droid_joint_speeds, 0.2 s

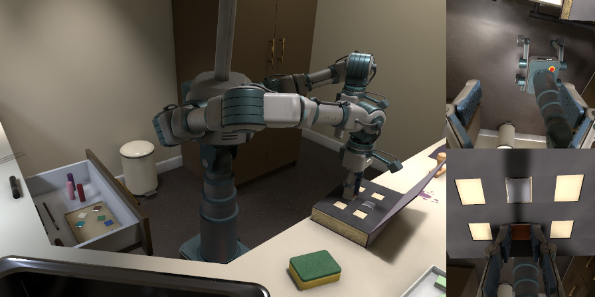R joints 124 9 -112 83 119 -77 65, 513 19 218, 0 1 -100, 2 -100 -1, 25. L joints 121 53 -87 121 115 -101 72, 385 206 294, -1 0 -100, 2 -100 0, 96. Torso joints 266. Base. Camera 812 -763 743, -64 62 -46, 70 72 0

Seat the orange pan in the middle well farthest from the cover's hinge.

[0.00, 0.00, 0.00, 0.00, 0.00, 0.00, 0.00, 0.59, 0.00, 0.00, 0.00, 0.00, 0.00, 0.00, 0.00, 0.00, 0.000, 0.000, 0.000, 0.00]
